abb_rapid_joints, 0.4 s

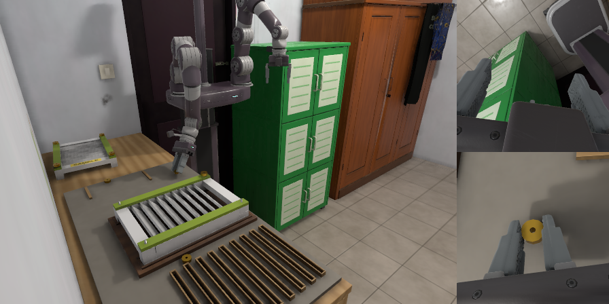R joints 19 43 48 103 36 -50 -154, 345 -393 45, 27 -57 -77, -96 -26 -15, 24. L joints 5 4 -6 133 0 49 -50, 327 210 354, 0 0 -100, -71 -70 0, 94. Torso joints 847. Base. Camera 1368 -841 592, -75 53 -39, 58 81 -2
T_ROB_R: MoveAbsJ [18.8,42.6,48.0,102.9,36.5,-49.6,-153.8], vmax, fine, tool0;
T_ROB_R: g_MoveTo 24.5;
T_ROB_L: MoveAbsJ [4.7,3.7,-5.7,132.8,0.2,49.2,-50.2], vmax, fine, tool0;
T_ROB_L: g_MoveTo 94.0;
Set_torso [846.7];
Set_base [0.0,0.0,0.0];

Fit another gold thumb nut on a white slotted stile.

T_ROB_R: MoveAbsJ [17.0,45.5,46.0,102.4,40.3,-50.1,-165.4], vmax, fine, tool0;
T_ROB_R: g_MoveTo 20.4;
T_ROB_L: MoveAbsJ [4.8,3.7,-5.7,132.9,0.2,49.2,-50.2], vmax, fine, tool0;
Set_base [0.1,0.0,0.0];
